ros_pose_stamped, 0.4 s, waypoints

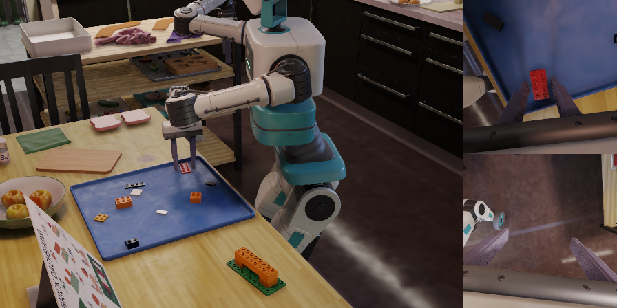R 170 -603 977, 0 0 -100, 0 -100 0, 128. L 366 -11 779, 0 0 -100, 98 18 0, 46. Base. Camera 336 1656 1682, -7 -88 -46, -100 9 -2
right_pose: {position: {x: 0.1702, y: -0.6029, z: 0.9773}, orientation: {x: -1.000, y: 0.000, z: 0.000, w: 0.000}}
right_gripper: {position: 0.1280}
left_pose: {position: {x: 0.3665, y: -0.0111, z: 0.7787}, orientation: {x: -0.642, y: -0.767, z: 0.001, w: 0.002}}
left_gripper: {position: 0.0462}
base: {forward: 0.0000, left: 0.0000, turn_left: 0.000}

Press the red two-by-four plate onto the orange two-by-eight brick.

right_pose: {position: {x: 0.1703, y: -0.6029, z: 0.9772}, orientation: {x: -1.000, y: 0.000, z: 0.000, w: 0.000}}
left_gripper: {position: 0.0206}
base: {forward: 0.0000, left: 0.0001, turn_left: 0.000}
